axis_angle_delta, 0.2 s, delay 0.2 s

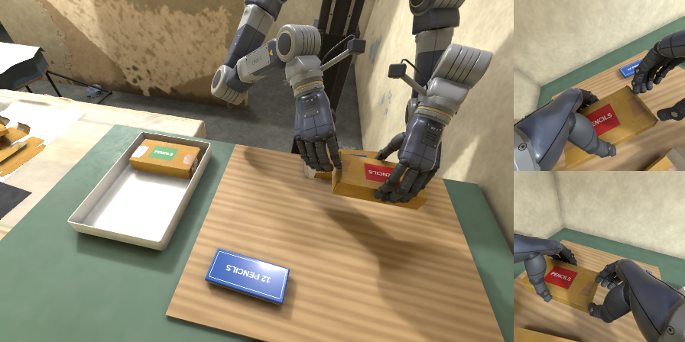R 502 7 179, 0 49 -87, 100 0 0, 41, tips 15 19 124, 21 75 126, 4 75 125, -12 76 122, -27 78 109. L 517 108 153, -4 -28 -96, -100 3 3, 86, tips 15 4 124, 21 -97 125, 4 -97 125, -13 -97 121, -28 -96 106. Base. Camera 919 -87 547, -67 -12 -74, -20 98 3

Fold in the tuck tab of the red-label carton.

right position: 0.1 -0.8 0.1; gripper: 4.1; thumb: 0.0 0.0 0.1; index: 0.0 0.0 0.0; middle: 0.0 0.0 0.0; ring: 0.0 0.0 0.0; little: 0.0 0.0 0.0
left position: 0.0 0.0 0.0; gripper: 7.1; thumb: -0.1 -1.9 0.2; index: 0.0 1.0 0.1; middle: 0.0 0.3 0.0; ring: 0.0 0.2 0.0; little: 0.0 0.2 0.1
